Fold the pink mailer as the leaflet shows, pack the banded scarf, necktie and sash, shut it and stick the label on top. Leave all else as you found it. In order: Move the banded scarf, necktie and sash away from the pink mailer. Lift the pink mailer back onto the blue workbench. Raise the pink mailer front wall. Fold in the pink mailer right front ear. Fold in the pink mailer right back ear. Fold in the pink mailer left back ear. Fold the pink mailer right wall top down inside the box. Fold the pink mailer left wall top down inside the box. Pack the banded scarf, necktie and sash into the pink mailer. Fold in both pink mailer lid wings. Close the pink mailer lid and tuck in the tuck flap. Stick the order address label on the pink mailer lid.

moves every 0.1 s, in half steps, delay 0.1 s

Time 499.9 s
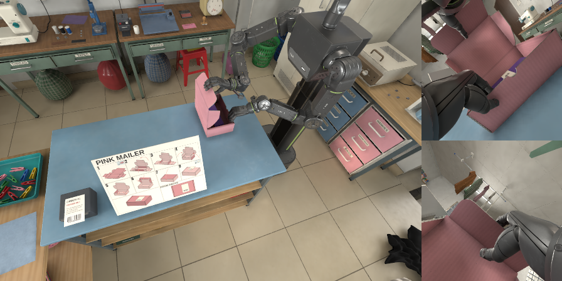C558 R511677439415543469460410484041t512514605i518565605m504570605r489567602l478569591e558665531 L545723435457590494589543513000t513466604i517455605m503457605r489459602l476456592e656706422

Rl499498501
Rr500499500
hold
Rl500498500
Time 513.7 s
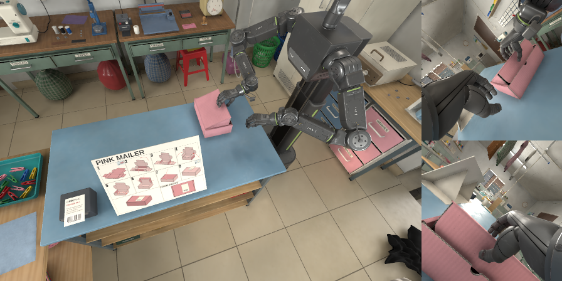C558 R532709444452586481420448469037t513511605i517561605m504561605r489558603l477557592e558666533 L567703408463593509590538479017t513476605i518446605m503446605r489445602l477444592e671674367

R505512505506500485500
R503506505512500470500
R503504505513500464500
R501504502514500462500e484472492
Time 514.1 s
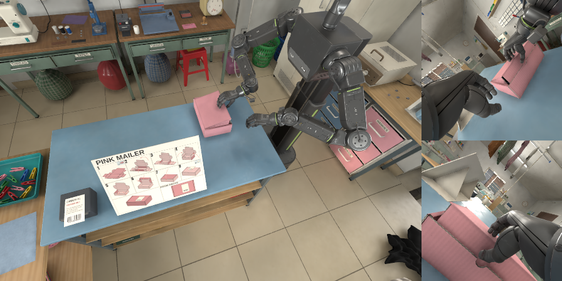C558 R533711445456588483418453468037t513511605i517561605m504562605r489557603l477557592e561671535 L567703408463593509590538479017t513476605i518446605m503446605r489445602l477444592e671674367

R501504502516500463500
R501506502516500463500 L501498502
R501506502516500461500t500501500i500502500m500501500r500502500l500503500e485474484
R501508502514500460500i500504500m500503500r500509500l500510500e482468481
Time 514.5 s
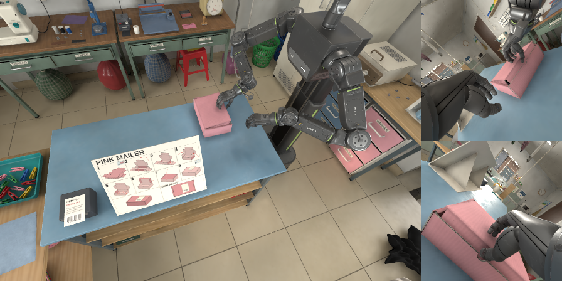C558 R533713445477597491410475465033t513515605i517560605m504562605r489556602l477557592e559666533 L567703408463593509590538479017t513476605i518446605m503446605r489445602l477444592e671673367

R502510500514500462500t500499500m500502500l500509500e481460479
R502512500511500474500m499502500e484464482
R502510500506500483500i500501500e488472483
R501510502504500491500t500499500e492482490
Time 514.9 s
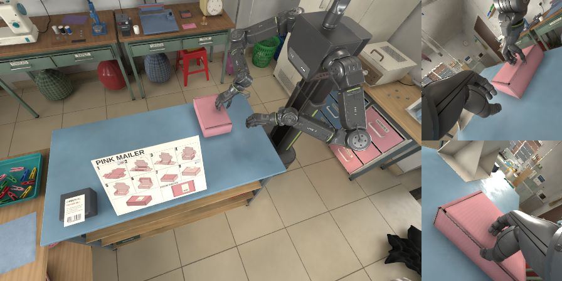C558 R534715446498600499407498464036t513515605i517564605m503564605r489564602l476566592e556661530 L567703408463593509590538479017t513476605i518446605m503446605r489445602l477444592e671673367

R499508504e494486492
R499506504501500496500e495488495
Re497492497
R501502502
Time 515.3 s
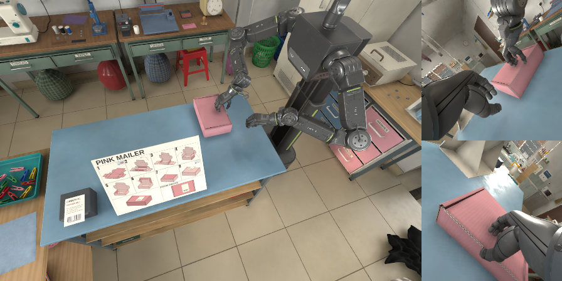C558 R534716446502600501407503464037t513514605i518564605m503565605r489565602l477566592e555658529 L567703408463593509590538479017t513476605i518446605m503446605r489445602l477444592e671673367

hold
Ri500501501
Rm501501501
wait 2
R501492502t500503500i500497500m500497500r500497500l500497500 L485460494499496496500t500502500i500497500m500497500r500498500l500497500
R501474502t500506499i500496499m500498499e492476500 L466422487500492492500t500507500i500493500m500493500r500493500l500493500
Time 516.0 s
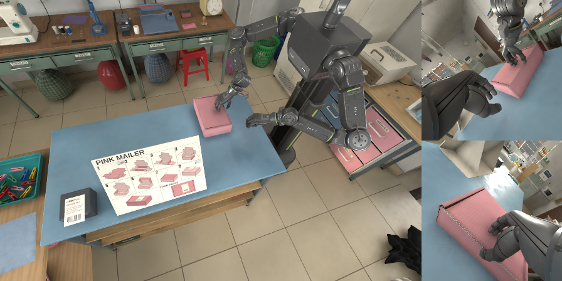C558 R534716446503600501407503464037t513514605i518564606m504565606r489564602l477566592e554657529 L567703408463593509590538480017t513476605i518446605m503446605r489445602l477444592e670673367

R499436504t501517497i500490498m500495499e479434501 L453392482499490489500t500506500
R497400512500498502500t502527492i500485496m500492498e470388505 L453386482499490489500
R492382533499496504500t500496501i500502501m500499501e472362530 L453384480499490489500
R485382558497492505500m500501501e484368558 L455384481499490489500
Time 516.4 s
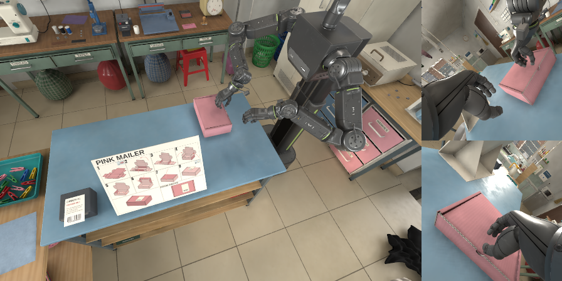C558 R534705446502600501407502464008t514534600i518551603m504558604r489562602l476563592e550642531 L559686405469595506594532485030t512482605i518439605m503439606r489438603l477437592e656670363

R478392579496488509500i500509502 L453382482497490489500e398452479
R472400594494486509500m500501500 L452384484497490489500e402424473
R469406599493486511500t500498500 L451384482497490489500e410404473
R468408601493486511500 L455390481498490491500e422406481
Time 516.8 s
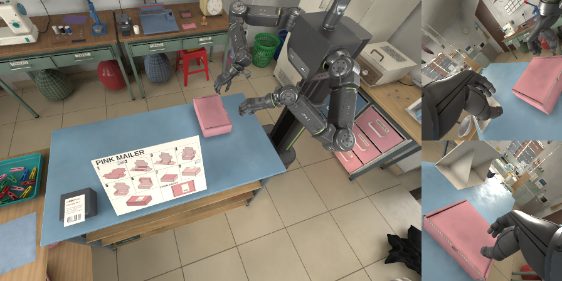C558 R530687459497600498410496458030t513518605i518561606m504561605r489562602l476563592e552627548 L551667401476597503596525490030t512482605i518439605m503439606r489438603l477437592e639659359

R469410599495484511500e544474620 L470420486500494494500e447432489
R471410600495484513500 L487456493
R471410600495484513500
R471410600493486513500
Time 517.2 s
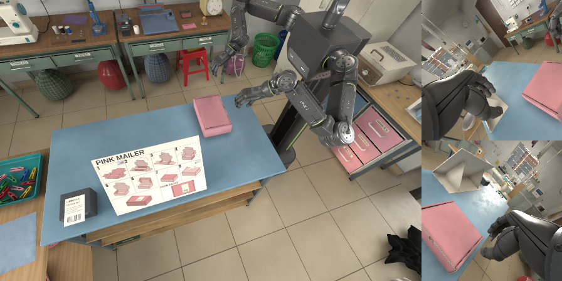C558 R525673474491599494414489451031t513518604i518561605m504561605r489562602l476563592e558623564 L546655399480598502598520493030t512482605i518439605m503439606r489438603l477437592e633651358

R469410599493486511500
R470416594493486511500
R479442567496490507500
R491470535
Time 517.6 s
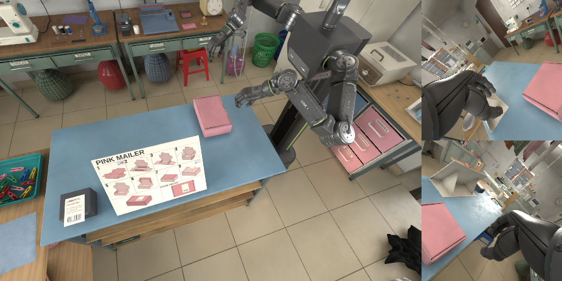C558 R519658491484598488419481444031t513518604i518561605m504561605r489562602l476563592e569621581 L546654399479598502598521493030t512482605i518439605m503439606r489438603l477437592e633651358

hold
hold
hold
hold
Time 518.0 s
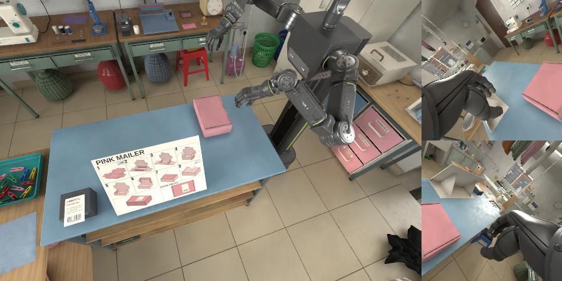C558 R518654495483598487421479442031t513518604i518561605m504561605r489562602l476563592e573621584 L546654399479598502598521493030t512482605i518439605m503439606r489438603l477437592e633651358

hold
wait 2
R502498499 L500500498
hold
L502500499
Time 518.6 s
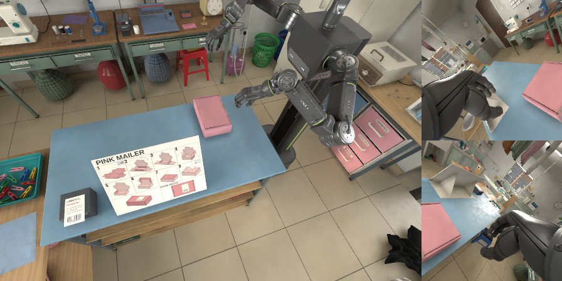C558 R518654495483598487421479442031t513518604i518561605m504561605r489562602l476563592e573621584 L546654399479598502598521493030t512482605i518439605m503439606r489438603l477437592e633651358

hold
hold
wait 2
B499504500
B497512500
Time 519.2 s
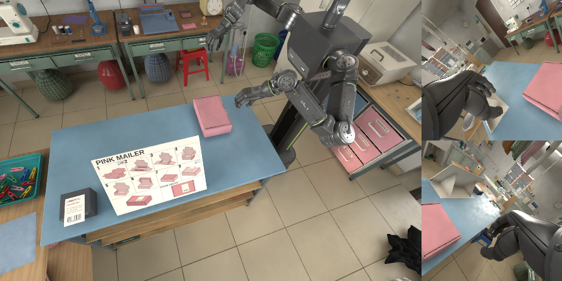C558 R518654495483598487421479442031t513518604i518561605m504561605r489562602l476563592e572621584 L546654399479598502598521493030t512482605i518439605m503439606r489438603l477437592e633651358

B495522501
B494531501
B492539501
B490546501
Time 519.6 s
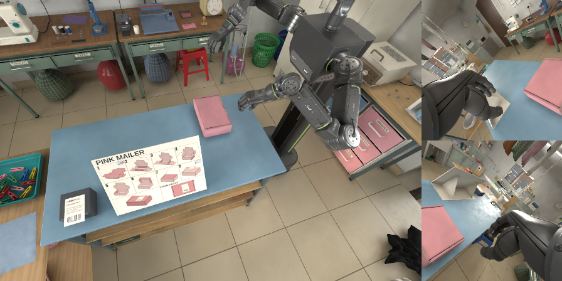C558 R521654488483598487421479442031t513518604i518561605m504561605r489562602l476563592e576621576 L549654392479598502598521493030t512482605i518439605m503439606r489438603l477437592e637651350

B489552501
B488558501
B486563502
B485567502
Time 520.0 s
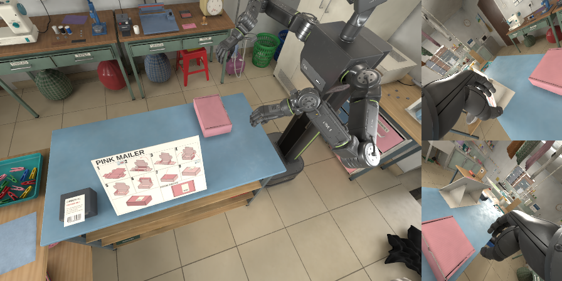C558 R533654465483598487421479442031t513518604i518561605m504561605r489562602l476563592e589621551 L562654369479598502598521494030t512482605i518439605m503439606r489438603l477437592e651651325

B485569502
B485570501
B485569502
B486567502
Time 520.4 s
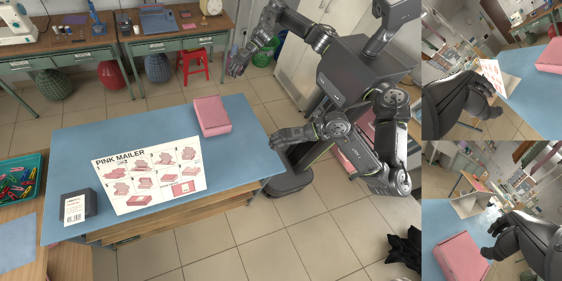C558 R548654438483598487422479442031t513518604i518561605m504561605r489562602l476563592e603621525 L577654342479598502598521494030t512482605i518439605m503439606r489438603l477437592e666651299

B486565502
B487561501
B488556501
B490550501
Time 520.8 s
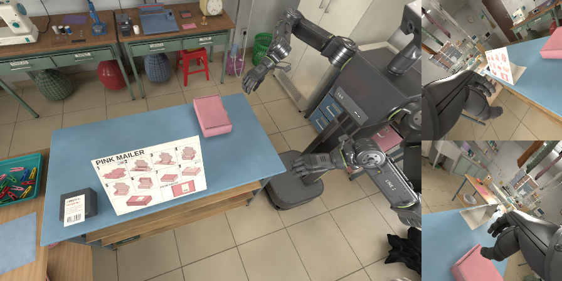C558 R559654416483598487422479441031t513518604i518561605m504561605r489562602l476563592e613621506 L589655320479598502598521495030t512482605i518439605m503439606r489438603l477437592e676651281

R500500506 B491544501
B492536501
B494527501
B496518500
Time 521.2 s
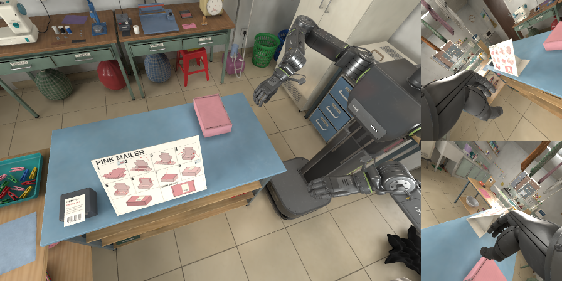C558 R569654397483598487422479441031t513518604i518561605m504561605r489562602l476563592e623621487 L599655302479598502598521495030t512482605i518439605m503439606r489438603l477437592e687651262

B498509500
L499498506 B499504498
B500504493
B500509485
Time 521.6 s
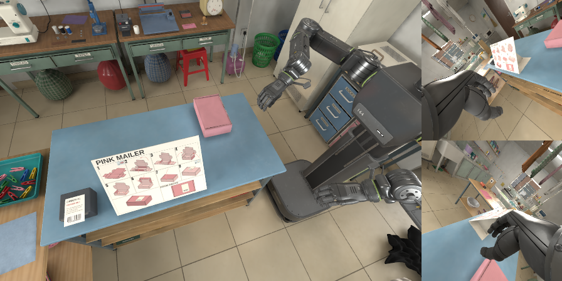C558 R571654395483598487422479441031t513518604i518561605m504561605r489562602l476563592e624621485 L601654299479598502598521495030t512482605i518439605m503439606r489438603l477437592e688651260

B500514478
B500519471
B501523464
B501528457
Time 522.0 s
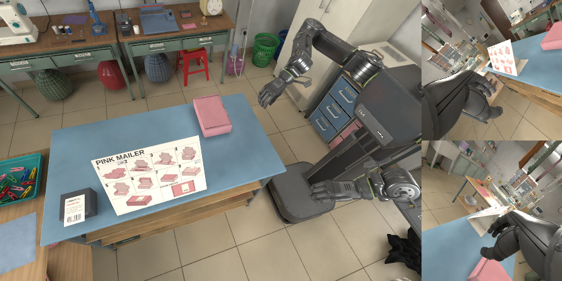C558 R573654399483598488419479446031t513518604i518561605m504561605r489562602l476563592e632621485 L597654301479598503597521489030t512482605i518439605m503439606r489438603l477437592e683651256

B501531451
B501535445
B501539439
B501542434
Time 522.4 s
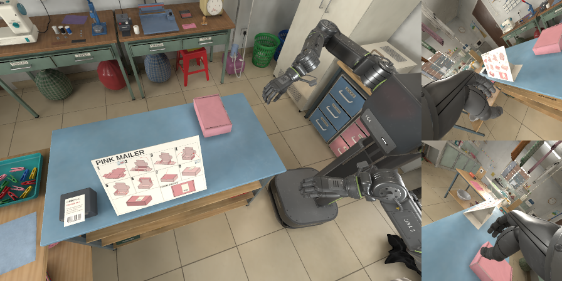C558 R580654406481598491411479460031t513518604i518561605m504561605r489562602l476563592e655621481 L588654306480598506594521473030t512482605i518439605m503439606r489438603l477437592e663651247

B501545430
B502548426
B503550422
B503552418
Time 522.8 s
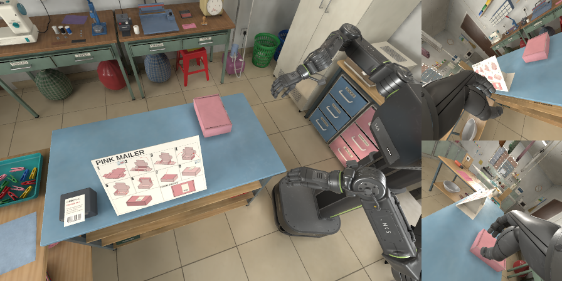C558 R590654413480598495405479476031t513518604i518561605m504561605r489562602l476563592e674621475 L580654313481598509588521457030t512482605i518439605m503439606r489438603l477437592e645651242

B503554416
B503555414
B503556413
B503556412
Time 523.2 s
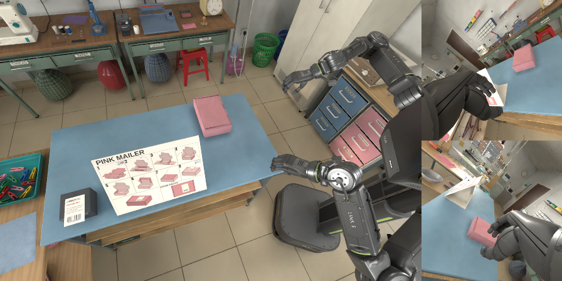C558 R604654419479598500402479500031t513518604i518561605m504561605r489562602l476563592e701621459 L570654325484598514575521437030t512482605i518439605m503439606r489438603l477437592e617651241

B503556412
B503556412
B503556413
B503555415
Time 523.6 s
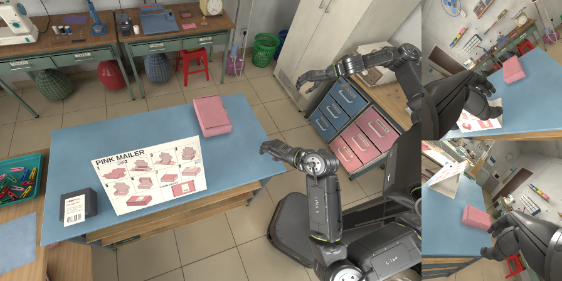C558 R621654422480598505405479524031t513518604i518561605m504561605r489562602l476563592e724621436 L564654339488598517557521420030t512482605i518439605m503439606r489438603l477437592e588651246

B503553417
B503551420
B502549423
B502546427
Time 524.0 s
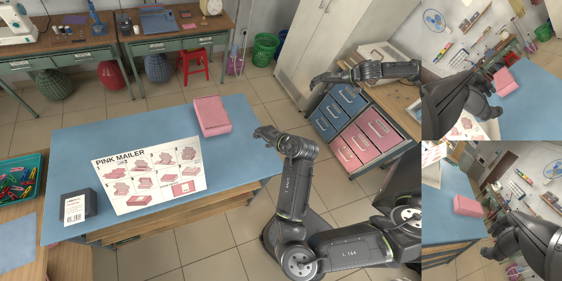C558 R636654421481598510414479546031t513518604i518561605m504561605r489562602l476563592e740621410 L561654354493598520536521409030t512482605i518439605m503439606r489438603l477437592e562651258

B502544432
B501541437
B501537442
B501533448
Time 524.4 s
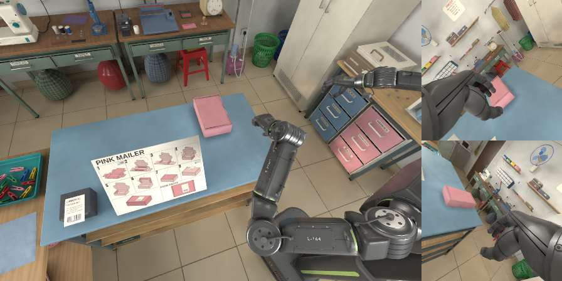C558 R650654416484598514426479564031t513518604i518561605m504561605r489562602l476563592e749621380 L562655368497598521515521403030t512482605i518439605m503439606r489438603l477437592e540651276

B501529454
B500525461
B500521467
B500517474
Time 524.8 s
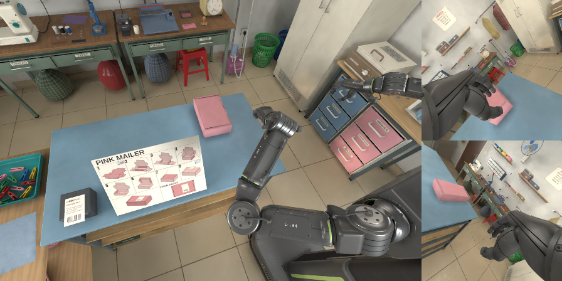C558 R656654413486598516434479572031t513518604i518561605m504561605r489562602l476563592e751621368 L564655375500598521503521402030t512482605i518439605m503439606r489438603l477437592e532651284

B500512481
B500507489
B500503495
B500504499
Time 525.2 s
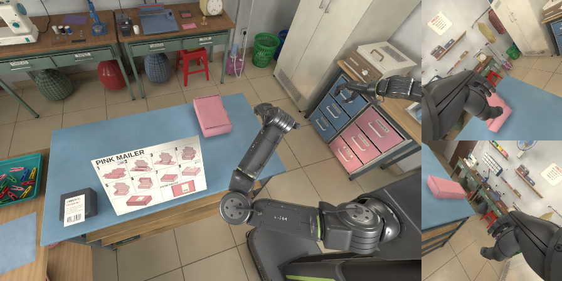C558 R660654411487598516439479576031t513518604i518561605m504561605r489562602l476563592e752621360 L565654379501598521498521402030t512482605i518439605m503439606r489438603l477437592e528651290

B500508501
B501513501
B501518500
B501524500
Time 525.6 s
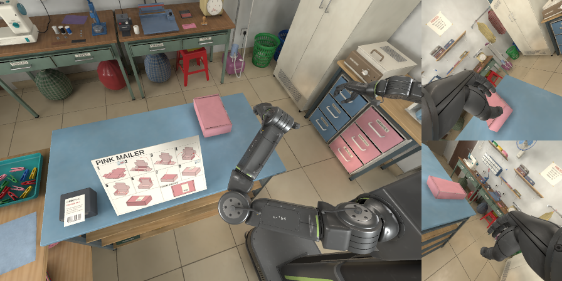C558 R657654410486598516439479576031t513518604i518561605m504561605r489562602l476563592e747621359 L562654378501598521497521402030t512482605i518439605m503439606r489438603l477437592e523651289

B502529500
B502534500
B502538500
B502543500
